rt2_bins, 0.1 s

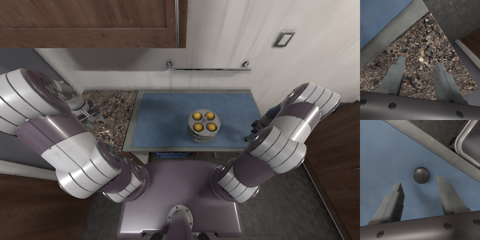R 344 -460 962, 0 0 -100, -67 74 0, 57. L 332 426 1134, 7 5 -100, -67 74 0, 50. Base. Head 0 57. Camera 11 0 1659, 54 0 -84, 0 -100 0

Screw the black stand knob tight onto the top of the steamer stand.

0 128 129 119 128 128 128 101 128 128 128 128 128 128 121 128 128 128 128 128
